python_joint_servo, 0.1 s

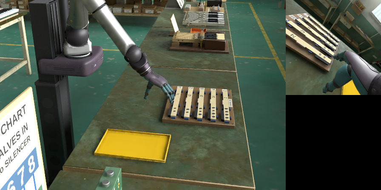R joints 60 41 35 114 9 -1 -48, 499 -183 929, 0 0 -100, 100 0 0, 96, tips 15 -12 123, 21 102 125, 4 106 125, -12 107 121, -28 104 102. Torso joints 739. Base. Camera 697 -1621 1621, -17 89 -42, 98 18 0
arm.servo_j([1.050, 0.724, 0.611, 1.994, 0.152, -0.014, -0.833])
arm.gripper.move(0.096)
arm.move_thumb(0.015, -0.012, 0.123)
arm.move_index(0.021, 0.102, 0.125)
arm.move_middle(0.004, 0.106, 0.125)
arm.move_ring(-0.012, 0.107, 0.121)
arm.move_little(-0.028, 0.104, 0.102)
torso.move(0.739)
base.move(0.000, 0.000, 0.000)

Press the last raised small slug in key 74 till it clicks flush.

finish()
